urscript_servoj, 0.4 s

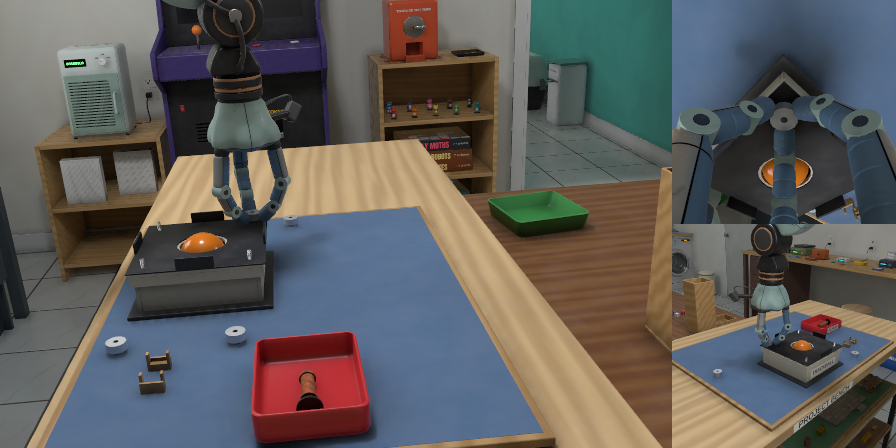R joints -10 30 91 -2 50 87, 515 96 84, 1 0 -100, 25 -97 0, 16, tips 0 -17 147, 14 8 147, -13 8 147. Torso joints 256. Base. Camera 583 -799 388, 4 94 -35, 100 -7 -6
servoj([-0.1789, 0.5235, 1.5944, -0.0339, 0.8667, 1.5176])
rq_move(226)
set_thumb([0.000, -0.017, 0.147])
set_index([0.014, 0.008, 0.147])
set_middle([-0.013, 0.008, 0.147])
set_torso([0.256])
set_base([0.000, 0.000, 0.0000])

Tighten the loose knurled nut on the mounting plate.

servoj([-0.1815, 0.5253, 1.5914, -0.0406, 0.8709, 2.4015])
rq_move(252)
set_thumb([0.000, -0.008, 0.143])
set_index([0.002, 0.001, 0.141])
set_middle([-0.002, 0.001, 0.141])
set_base([0.000, 0.000, 0.0001])
